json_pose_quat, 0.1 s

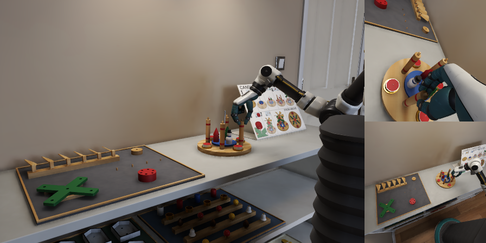R 530 -308 948, -2 3 -100, 84 54 0, 13, tips 15 33 124, 24 61 125, 6 60 126, -10 40 60, -21 40 55. Base. Camera 33 871 1205, 56 -81 -20, -82 -57 0
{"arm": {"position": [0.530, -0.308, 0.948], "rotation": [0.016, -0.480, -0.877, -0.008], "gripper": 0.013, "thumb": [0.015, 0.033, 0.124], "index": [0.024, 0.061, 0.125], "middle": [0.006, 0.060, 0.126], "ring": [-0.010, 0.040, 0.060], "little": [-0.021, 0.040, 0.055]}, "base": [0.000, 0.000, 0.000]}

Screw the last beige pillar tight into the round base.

{"arm": {"position": [0.530, -0.307, 0.949], "rotation": [0.014, -0.685, -0.729, -0.003], "gripper": 0.000, "thumb": [0.016, 0.041, 0.122], "index": [0.023, 0.058, 0.124], "middle": [0.006, 0.055, 0.124], "ring": [-0.010, 0.041, 0.057], "little": [-0.021, 0.040, 0.053]}}
